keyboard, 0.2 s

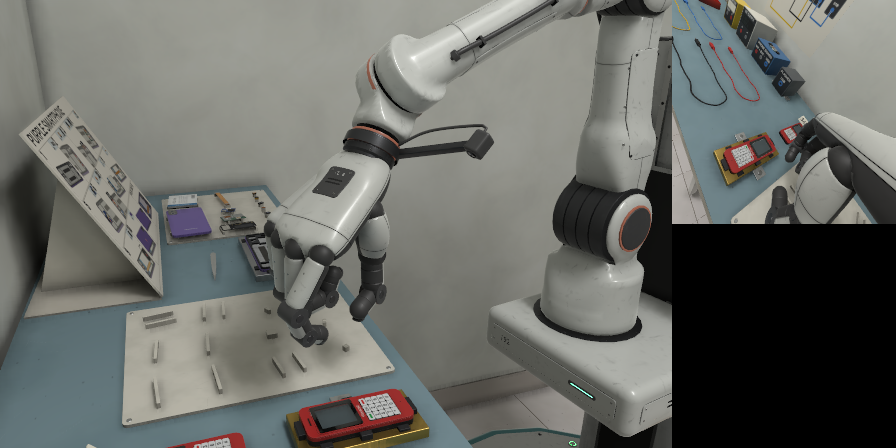R -1 324 552, -1 100 0, -66 0 -75, 26, tips 23 33 154, 23 99 157, 9 62 105, -14 58 94, -30 56 85. Base. Camera 394, 0 34 94, 100 1 0

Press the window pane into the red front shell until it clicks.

esc
